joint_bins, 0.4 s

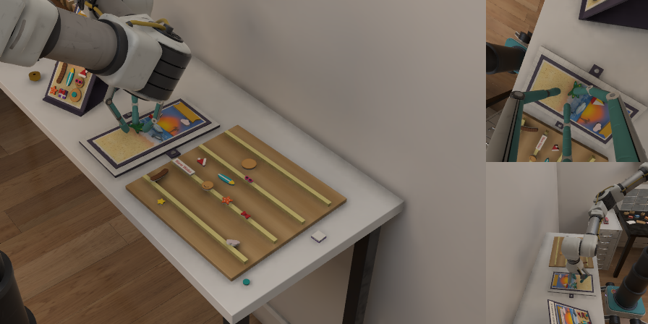R joints 52 -5 -90 74 59 -90 78, 430 172 34, -13 -9 -99, 99 4 -13, 32, tips 0 -22 199, 19 11 199, -19 11 199. Torso joints 532. Base. Camera -70 -912 925, 45 62 -65, 81 -59 0

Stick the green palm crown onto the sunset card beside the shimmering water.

127 127 127 126 127 129 127 46 128 128 128 128 128 128 128 128 128 128 128 128 128
